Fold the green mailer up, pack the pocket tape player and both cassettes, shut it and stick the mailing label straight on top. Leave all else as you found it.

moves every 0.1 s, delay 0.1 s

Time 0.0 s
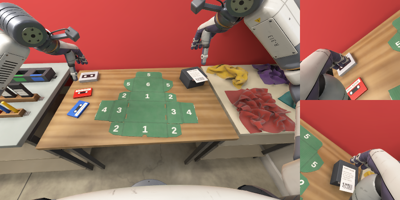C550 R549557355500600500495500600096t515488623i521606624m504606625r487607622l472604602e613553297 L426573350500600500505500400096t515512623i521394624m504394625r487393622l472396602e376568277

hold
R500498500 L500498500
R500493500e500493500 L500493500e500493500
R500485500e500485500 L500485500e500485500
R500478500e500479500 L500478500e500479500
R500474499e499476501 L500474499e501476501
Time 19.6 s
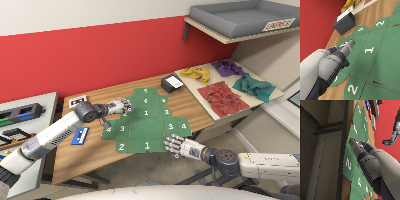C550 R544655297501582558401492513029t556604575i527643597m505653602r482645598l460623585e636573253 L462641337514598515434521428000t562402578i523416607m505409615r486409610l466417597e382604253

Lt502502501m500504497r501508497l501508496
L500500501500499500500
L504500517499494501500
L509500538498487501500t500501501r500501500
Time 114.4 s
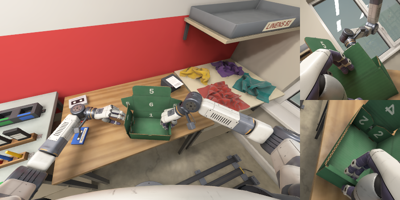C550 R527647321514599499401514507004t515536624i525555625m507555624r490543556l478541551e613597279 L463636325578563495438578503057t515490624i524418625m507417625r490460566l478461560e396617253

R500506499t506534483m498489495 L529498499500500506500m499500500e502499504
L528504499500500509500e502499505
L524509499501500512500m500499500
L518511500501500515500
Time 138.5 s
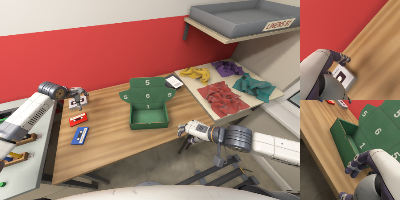C550 R543636301484598512423480561037t515521624i523573625m506573626r490540566l479540559e639569243 L395639361501600499509499400096t515512623i524394624m507394625r490460567l479461559e376594257

L464506522501480501500
L464506523500480501500
L470505519500484500500
L484503509500491500500
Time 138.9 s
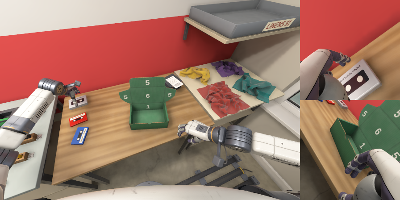C550 R543636301484598512423480561037t515521624i523573625m506573626r490540566l479540559e639569243 L380641371501600500537499407096t515512623i524394624m507394625r490460567l479461559e381596265

L495501502
hold
L501500500
hold
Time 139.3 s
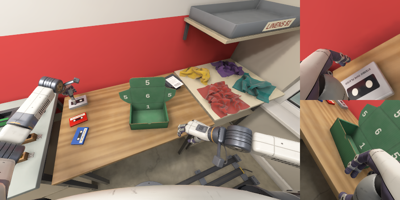C550 R543636301484598512423480561037t515521624i523573625m506573626r490540566l479540559e639569243 L375642373501600500545499411096t515512623i524394624m507394625r490460567l479461559e383596268

hold
hold
L500499501
hold
hold
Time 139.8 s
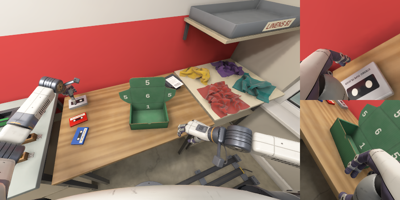C550 R543636301484598512423480561037t515521624i523573625m506573626r490540566l479540559e639569243 L376642373501600500545499411096t515512623i524394624m507394625r490460567l479461559e383596268

hold
Rt503501500i500503501
Rt526514499i501516500m500511502r500500502l500499501
Rt547534487i503544492m500538501r499505528l500499513
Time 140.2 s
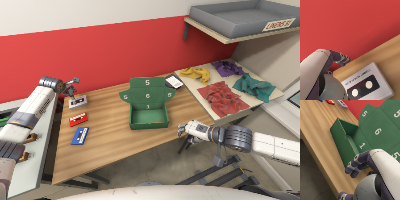C550 R543636301484598512423480561037t517522624i524575626m506573626r490540566l479540559e639569243 L376642373501600500545499410096t515512623i524394624m507394625r490460567l479461559e383596268

Rt549554470i503556481m499560492r495542553l493517538
Rt525563457i502550475m498561480r493595535l483559540
Rt495554460i500529479m498541479r494599503l480581514
Rt485534474i500513488m499519486l484564492
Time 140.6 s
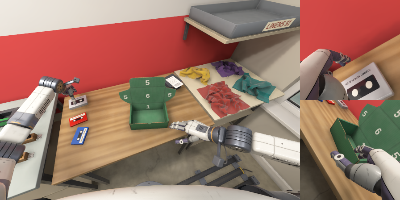C550 R543636301484598512423480561040t572581591i527634606m505638616r484602621l468571604e639569243 L376642373501600500545499410096t515512623i524394624m507394625r490460567l479461559e383596268

Rt489514489i500506494m500510490l495528485
Rt495504498r499506494l501510490
Rt497501501
Rl501504497
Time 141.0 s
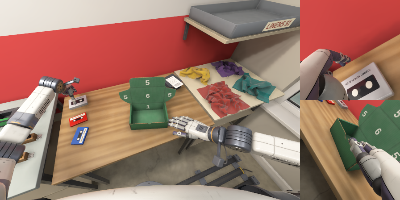C550 R543636301484598512423480561029t557604574i527644597m504652603r482644598l459620588e639569243 L376642373501600500545499410096t515512623i524394624m507394625r490460567l479461559e383596268

Rl500502499
hold
Rt501500500
Rl500501498
hold
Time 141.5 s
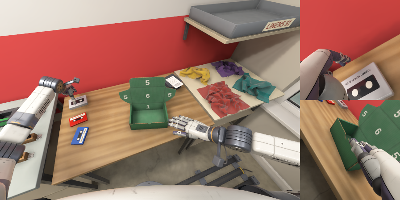C550 R543636301484598512423480561029t556604575i527644597m504653602r482644598l460623585e639569243 L375642373501600500545499410096t515512623i524394624m507394625r490460567l479461559e383596268

Rt498501500
Rt499500500l500501499
hold
Rt501500500l500501499
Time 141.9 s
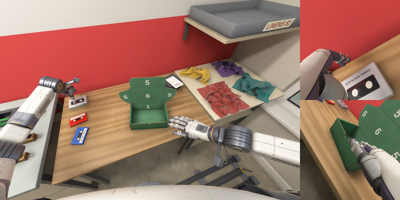C550 R543636301484598512423480561029t555604575i527644597m504653602r482644598l460623586e639569243 L375642373501600500545499410096t515512623i524394624m507394625r490460567l479461559e383596268

Rt501500500l500501498
hold
hold
Rt501500500l500501499
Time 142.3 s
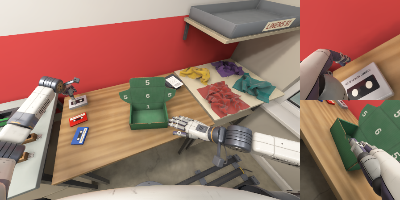C550 R543636301484598512423480561030t556604574i527644597m504653602r482644598l461622587e639569243 L375642373501600500545499410096t515512623i524394624m507394625r490460567l479461559e383596268

hold
Rt499500500l499502498
Rt497501500l499501498
Rl499501498
Rt496502500
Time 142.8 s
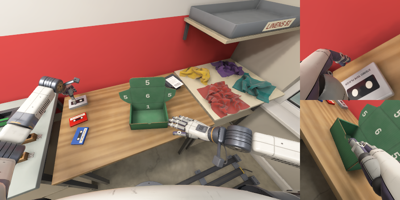C550 R543636301484598512423480561030t557603574i527644597m504653602r482644598l460623585e639569243 L375642373501600500545499410096t515512623i524394624m507394625r490460567l479461559e383596268

Rt501500500l500501498
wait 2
Rt502499500l500502498
Rt501500500
Rt499500500
